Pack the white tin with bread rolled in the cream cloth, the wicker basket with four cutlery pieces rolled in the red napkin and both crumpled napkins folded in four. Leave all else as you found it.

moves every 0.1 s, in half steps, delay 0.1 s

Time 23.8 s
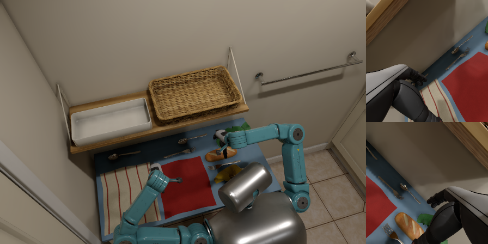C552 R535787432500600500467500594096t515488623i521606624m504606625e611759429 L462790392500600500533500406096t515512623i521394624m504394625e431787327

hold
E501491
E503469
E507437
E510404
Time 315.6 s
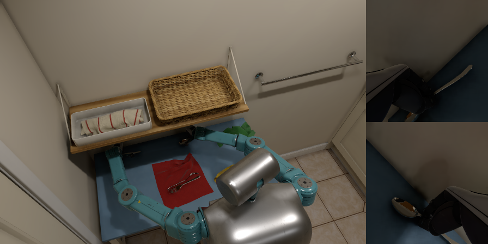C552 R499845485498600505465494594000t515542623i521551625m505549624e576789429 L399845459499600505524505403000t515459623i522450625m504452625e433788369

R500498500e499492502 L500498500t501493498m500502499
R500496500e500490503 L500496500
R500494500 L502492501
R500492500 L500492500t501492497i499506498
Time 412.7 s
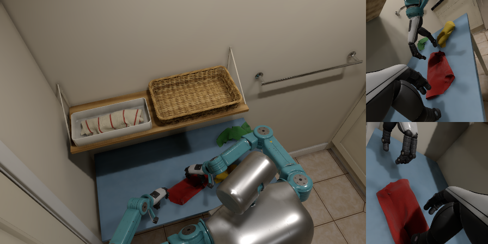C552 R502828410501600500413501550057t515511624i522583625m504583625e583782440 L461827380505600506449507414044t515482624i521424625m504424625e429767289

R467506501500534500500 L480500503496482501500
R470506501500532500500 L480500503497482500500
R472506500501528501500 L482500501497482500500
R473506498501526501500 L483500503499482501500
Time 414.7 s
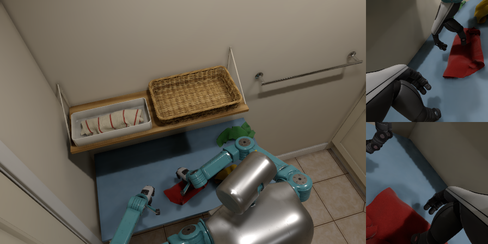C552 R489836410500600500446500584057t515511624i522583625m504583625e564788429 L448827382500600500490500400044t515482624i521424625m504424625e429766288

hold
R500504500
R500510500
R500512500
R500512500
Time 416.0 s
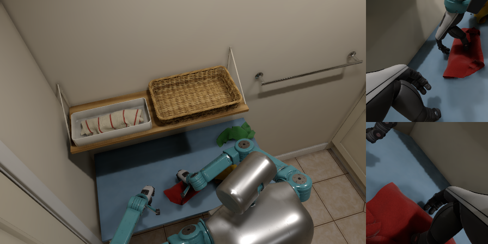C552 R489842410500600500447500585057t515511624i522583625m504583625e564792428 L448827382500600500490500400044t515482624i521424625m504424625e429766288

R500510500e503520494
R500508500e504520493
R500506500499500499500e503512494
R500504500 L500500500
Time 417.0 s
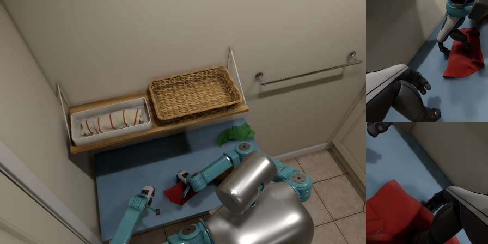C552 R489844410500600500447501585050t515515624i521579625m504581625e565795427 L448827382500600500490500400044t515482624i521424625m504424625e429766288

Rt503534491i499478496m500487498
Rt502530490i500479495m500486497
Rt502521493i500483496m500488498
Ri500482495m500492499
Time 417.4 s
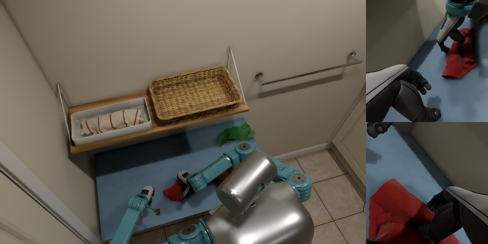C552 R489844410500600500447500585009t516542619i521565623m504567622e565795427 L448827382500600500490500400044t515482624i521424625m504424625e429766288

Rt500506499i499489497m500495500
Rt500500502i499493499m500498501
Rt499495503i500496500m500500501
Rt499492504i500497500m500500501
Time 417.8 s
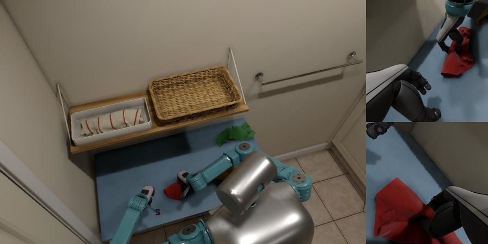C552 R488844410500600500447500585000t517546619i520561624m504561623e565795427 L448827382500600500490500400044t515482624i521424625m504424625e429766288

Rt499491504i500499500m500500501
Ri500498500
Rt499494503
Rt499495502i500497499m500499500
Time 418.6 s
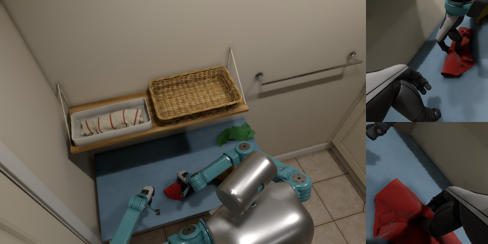C552 R488843410500600500447500585000t516545620i521560625m504560624e565795427 L448827382500600500490500400044t515482624i521424625m504424625e429766288

Rt500501500i500492497
Ri499493498
Rt499496502i499496499m500499500
Rt499494502i500497499
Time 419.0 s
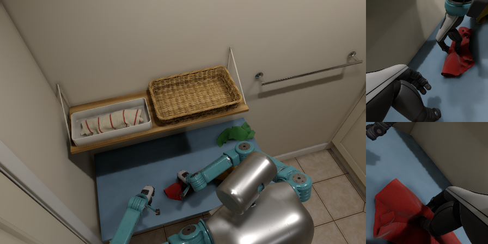C552 R488843410500600500447500585000t516545620i521560625m504560624e565795427 L448827382500600500490500400044t515482624i521424625m504424625e429766288

hold
Rt499496502i500496499
R501506499
R503504497t500498502i500495499
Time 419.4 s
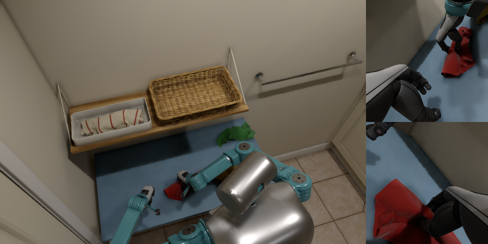C552 R488843410500600500447500585000t516545620i521560625m504559624e565795427 L448827382500600500490500400044t515482624i521424625m504424625e429766288

R503500500t500499501m501498500
R503496500t500501500i500493498m501497499
R501492499t500503499i499492498m500497499
R500488500t500505498i499492497m500497499
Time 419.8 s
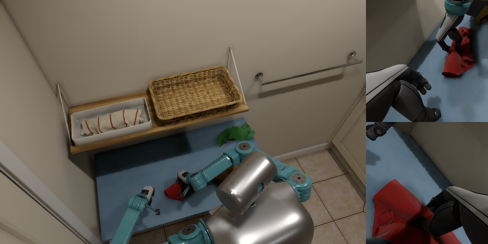C552 R489843410501600500447501585000t516543622i521557625m505558624e565795427 L448827382500600500490500400044t515482624i521424625m504424625e429766288

R500486500t500507498i499492497m500496499
R500484500t501508497i499492497
R500484500t501509497i500491497
R500486500t501511496i500490496m500496498
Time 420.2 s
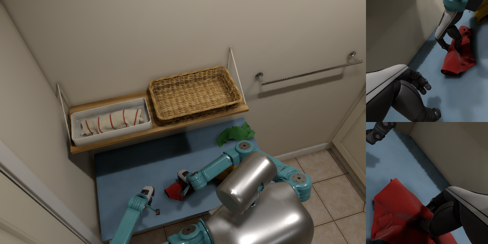C552 R489840410500600500447501585000t516543622i521557625m504557625e565793427 L448827382500600500490500400044t515482624i521424625m504424625e429766288

R500486500i500489496m500495498
R499488499t501513495i499488496
R499490499t501514494i499487495m500494497
R500490500t501515493
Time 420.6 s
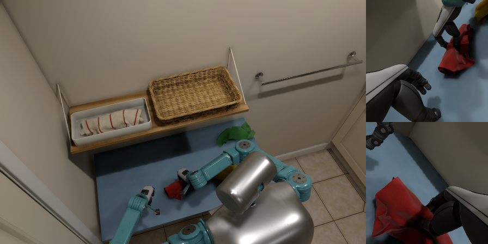C552 R489837410501600500447501585000t516543622i522557625m504557625e565792427 L448827382500600500490500400044t515482624i521424625m504424625e429766288

Rt501516493i498486494m501493497
Rt502517492
Rt502518492i499484493
Rt502519492m500492497
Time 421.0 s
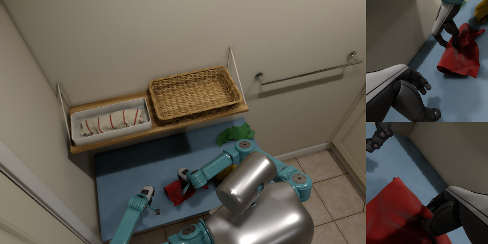C552 R489836410500600500447501585000t516543622i520557625m505556625e565792428 L448827382500600500490500400044t515482624i521424625m504424625e429766288

Rt502520491i499483493
Rt502521490i497482492m500491496
Rt502522489
Rt503523488i500480491m500491495
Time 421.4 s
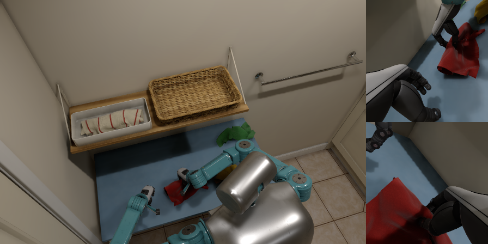C552 R489837410500600500447501585000t515544622i518557625m504556625e565792428 L448827382500600500490500400044t515482624i521424625m504424625e429766288

Rt504524488m500490495
Rt505525487i503479490
Rt506526487i504478490
Rt505527486i502477489m502490495
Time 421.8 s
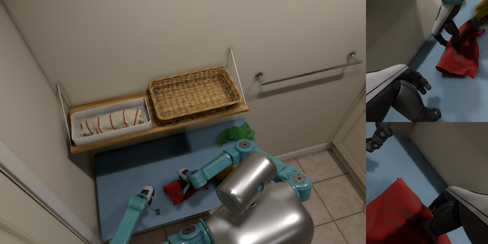C552 R489837410500600500447501585000t515544622i520557625m503555625e565792428 L448827382500600500490500400044t515482624i521424625m504424625e429766288

Rt504528485i499477489
Ri501476488m501489494
Rt504529484i500475488
Rt504530483
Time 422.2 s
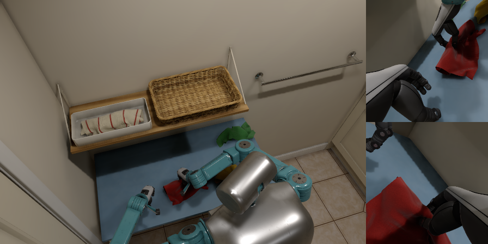C552 R489837410500600500447501585000t516544622i520557625m504555625e565792428 L448827382500600500490500400044t515482624i521424625m504424625e429766288

Ri499474487
Rm502489494
hold
Rt504531482
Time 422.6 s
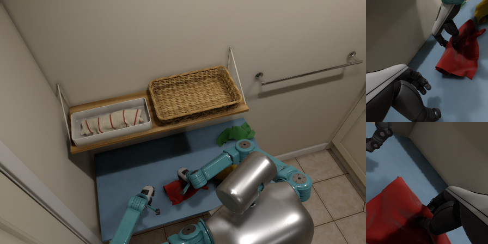C552 R489837410500600500447501585000t517544622i521557625m504555625e565792428 L448827382500600500490500400044t515482624i521424625m504424625e429766288

Rm500488494
hold
hold
hold
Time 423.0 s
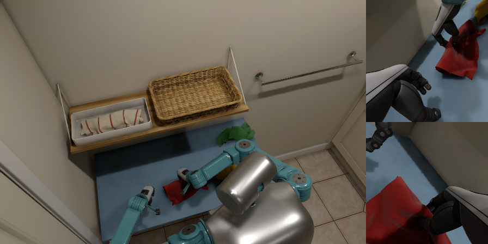C552 R489837410500600500447501585000t517544622i522557626m503553624e565792428 L448827382500600500490500400044t515482624i521424625m504424625e429766288

hold
hold
hold
hold
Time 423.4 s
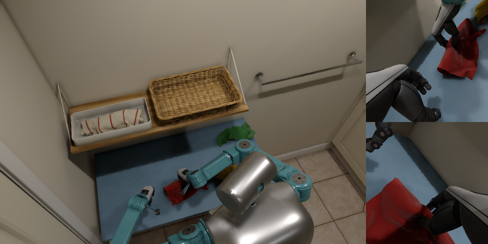C552 R489837410500600500447501585000t517544622i522557626m503551623e565792428 L448827382500600500490500400044t515482624i521424625m504424625e429766288

hold
hold
Rt503531482i497473487
hold
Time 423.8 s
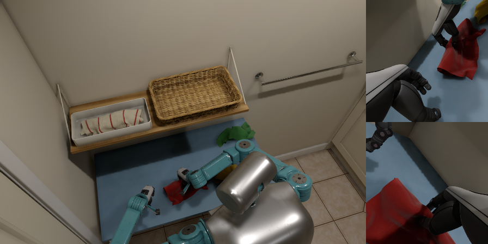C552 R489837410500600500447501585000t517544622i522557626m503551623e565792428 L448827382500600500490500400044t515482624i521424625m504424625e429766288

R500496500
R500492500501500499500
R501486499503498497500
R501484499504498496500t503532482
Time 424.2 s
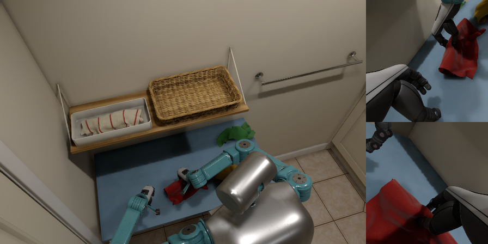C552 R489836410501600500447500585000t517544622i522556626m503551623e564791428 L448827382500600500490500400044t515482624i521424625m504424625e429766288

R501484499503500494500e490482501
R501482499503500494500e489474503
R504480499503500494500e491470503
R504478499504500496500e493470501
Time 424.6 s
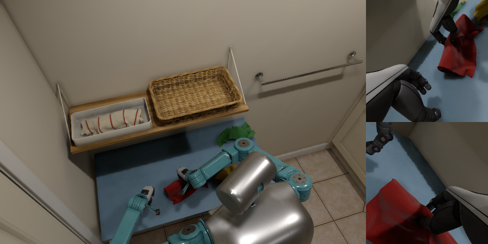C552 R489832410505600503446500584000t517545623i522557626m503551623e562787428 L448827382500600500490500400044t515482624i521424625m504424625e429766288

R504478496504500496500e492470500
R503478497501502496500e490470501
R504480499501504496500e492470500
R506482500501504496500e493472499
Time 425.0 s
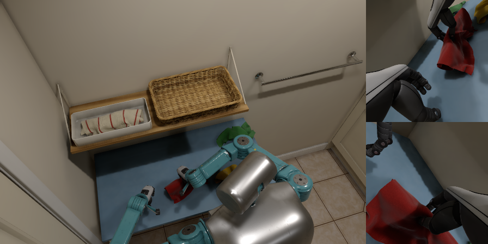C552 R490828409508600505447500585000t517545623i522557626m503551623e560780428 L448827382500600500490500400044t515482624i521424625m504424625e429766288

R504482499501504496500e493476499
R504484499
R501490499501502499500
hold
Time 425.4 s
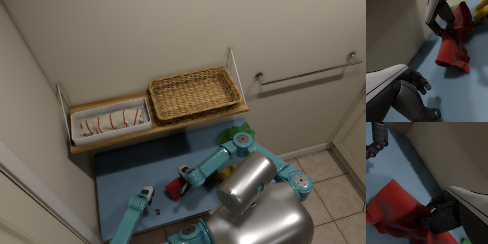C552 R491825409510599505449500586000t517545623i522557626m503551623e559777428 L448827382500600500490500400044t515482624i521424625m504424625e429766288

R500496500
hold
hold
hold
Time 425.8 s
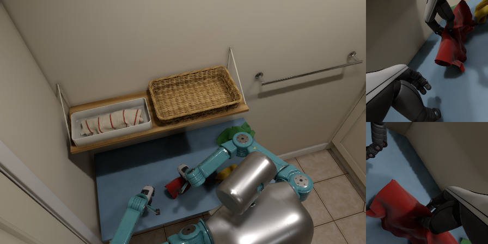C552 R491824409510599506449500586000t517545623i522557626m503551623e559777428 L448827382500600500490500400044t515482624i521424625m504424625e429766288

hold
hold
hold
hold
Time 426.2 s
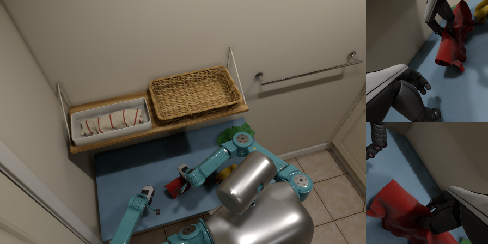C552 R491824409510599506449500586000t517545623i522557626m503551623e559777428 L448827382500600500490500400044t515482624i521424625m504424625e429766288

hold
hold
hold
hold
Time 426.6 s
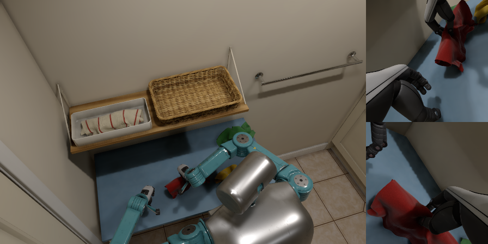C552 R491824409510599506449500586000t517545623i522557626m503551623e559777428 L448827382500600500490500400044t515482624i521424625m504424625e429766288

hold
R501498499 L500498500
R501492499e501500496 L500492500e500498500
R500484500e504500493 L500484500e501492499
R500476500e504494490 L500478500e501484499
R501472499e506488489 L501474499e501478499
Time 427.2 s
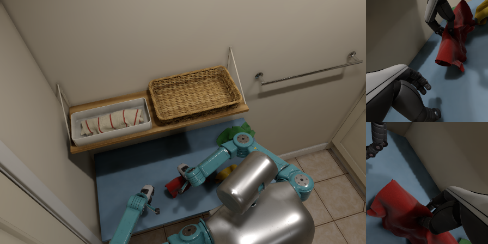C552 R492821409510599506449500586000t517545623i522557626m503551623e560777426 L448824382500600500490500400044t515482624i521424625m504424625e429764288

R500466500e507478487 L501466499e501472499
R500458500e506470486 L501460499e501468499
R500454500e506468486 L500456500e503466497
R500448500501500501500e506466486 L500450500501500501500e503466497
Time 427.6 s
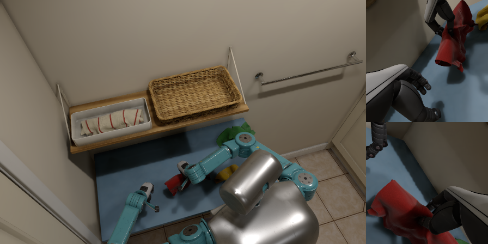C552 R492813409510599506449500586000t517545623i522557626m503551623e561771424 L448816382500600500490500400044t515482624i521424625m504424625e430758288

R501448499e506464486 L500448500e503466497
R501452499e506462486 L500452500e503466497
R500456500e506462486 L500458500e501468499
R499458501e506464486 L500460500e503468500
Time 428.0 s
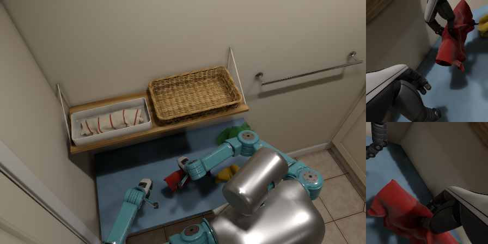C552 R492802409510599507449499586000t517545623i522557626m503551623e563763421 L448805382500600501490501400044t515482624i521424625m504424625e430751287

R500456500e506462486 L500456500e501466499
R501454499e504458487 L500454500e501464499
R500458500e504460487 L500458500e503466500
R500458500e504462487 L500460500e503466500
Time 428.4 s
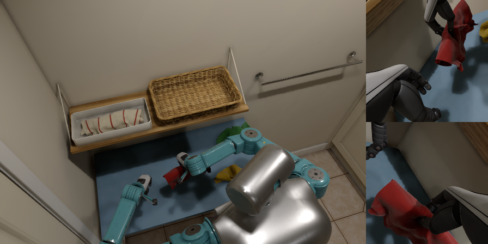C552 R492793409510599506449499586000t517545623i522557626m503551623e564755418 L448796382500600501490501400044t515482624i521424625m504424625e431743287

R500454500e504460487 L500458500e503464500
R500452500e503458489 L500454500e503462500
R500456500e503460489 L500456500e503464500
R500458500e503462489 L500458500e503466500
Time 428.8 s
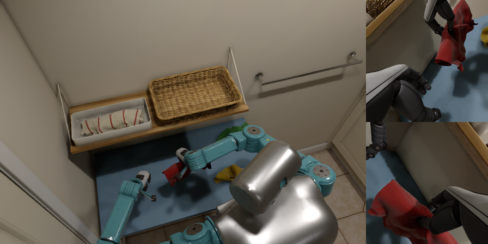C552 R492783409510599506449499586000t517545623i522557626m503551623e565747416 L448786382500600501490501400044t515482624i521424625m504424625e431736287

R499456499e503460489 L500456500e503466500
R499456499e503460489 L500456500e503464500
R500454500e503458489 L500454500e503462500
R501452501e502458490 L500454500e503460500
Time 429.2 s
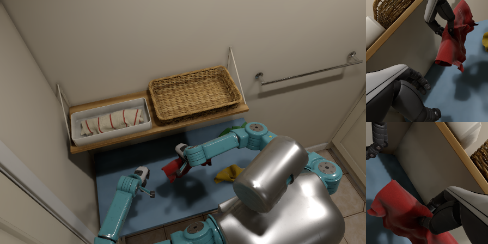C552 R491775409510599507449499586000t517545623i522557626m503551623e566738414 L448778382500600501490501400044t515482624i521424625m504424625e432728287

R500454500e502460490 L500456500e503462500
R500458500e502460490 L500458500e503462500
R500456500e502458490 L500458500e503460500
R500452500e502458490 L500454500e501460501
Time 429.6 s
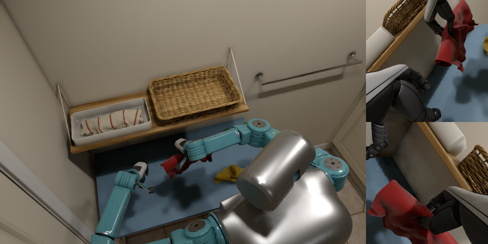C552 R491765409510599506449499586000t517545623i522557626m503551623e567730412 L448768382500600501490501400044t515482624i521424625m504424625e432720287

R500452500e500458492 L500452500e501460501
R500456500e500460492 L500456500e501462501
R500456500e500462492 L500458500e501462501
R500458500e500462492 L500460500499500499500e501462501
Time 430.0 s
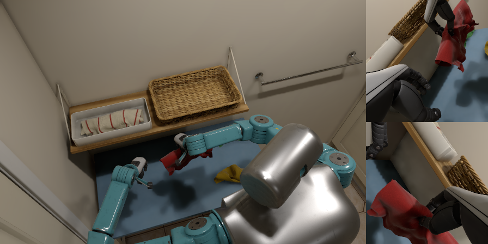C552 R491755409510599506449499586000t517545623i522557626m503551623e567721410 L448758382500600501490501400044t515482624i521424625m504424625e433712287

R500458500e501462493 L500458500e501462501
R500456500e501462493 L500458500e503462500
R500454500499500499500e500462492 L500456500e501460499
R500456500e500462492 L500456500e501460499
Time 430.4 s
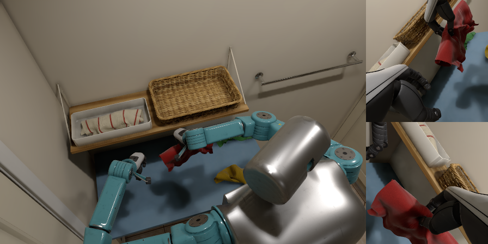C552 R491747409510599506449500586000t517545623i522557626m503551623e567713408 L448750382500600500490500400044t515482624i521424625m504424625e433704287

R500456500e501462493 L500456500e501460499
R500454500e500462494 L500456500e501460499
R500458500e500464494 L500458500e500462500
R500462500e500468494 L500462500e501466501
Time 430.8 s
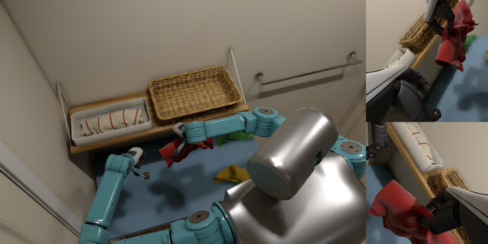C552 R491738409510599506449500586000t517545623i522557626m503551623e567706407 L448741382500600500490500400044t515482624i521424625m504424625e433695287

R500462500e501468493 L500462500e501466501
R500458500e501466493 L500460500e501462501
R500458500e500468492 L501460499e501460499
R500462500e500470492 L500464500e501462499
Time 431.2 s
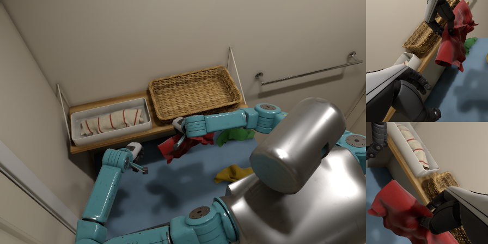C552 R491730409510599506449500586000t517545623i522557626m503551623e568699406 L448733382500600500490500400044t515482624i521424625m504424625e434687287

R500470500e501474493 L500470500e501466501
R500476500e501484493 L500478500e501476501
R500482500e500494492 L500486500e500488500
Re499502493 L500490500
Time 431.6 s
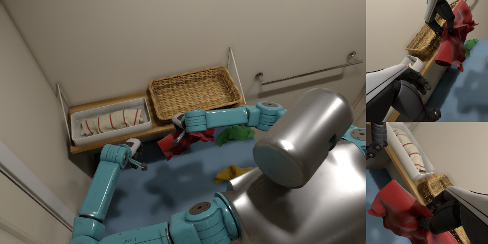C552 R491725409510599506449500586000t517545623i522557626m503551623e568695404 L448728382500600500490500400044t515482624i521424625m504424625e434682287

hold
hold
R500496500
hold
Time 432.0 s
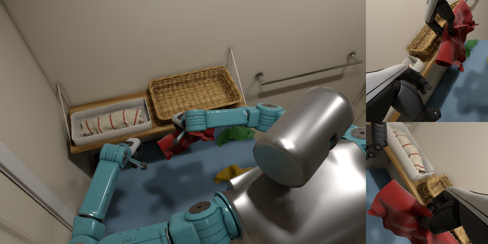C552 R491724409510599506449500586000t517545623i522557626m503551623e568696403 L448727382500600500490500400044t515482624i521424625m504424625e434682287

hold
R504486501499502501500e503488509
R508474503499504504500e507476518
R511468506497506506500e510468524
R511468506496506504500e510468521
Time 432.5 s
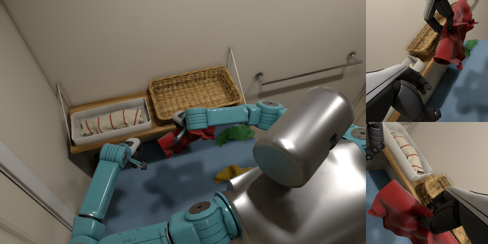C552 R493720410508600505451500587000t517545623i522557626m503551623e569692407 L448727382500600500490500400044t515482624i521424625m504424625e434682287

R511468506497506503500e510464521
R513468504499506504500e510462521
R514468506499506504500e513464521
R514468509497506503500e514464520
